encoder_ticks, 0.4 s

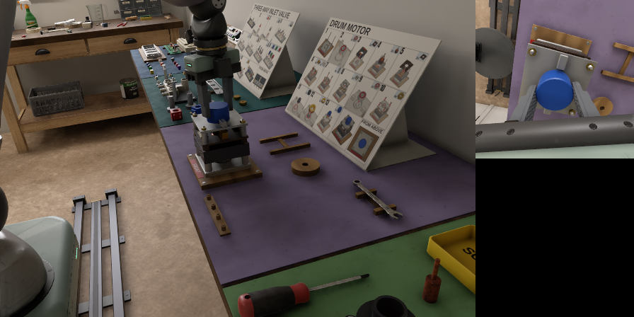R joints -31 18 -5 97 2 64 95, 482 227 149, 0 0 -100, 94 34 0, 50. Torso joints 457. Camera 300 -566 442, 24 86 -46, 95 -30 -7
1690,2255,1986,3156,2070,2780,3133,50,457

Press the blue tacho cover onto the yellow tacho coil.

1690,2257,1986,3156,2070,2779,3134,61,458
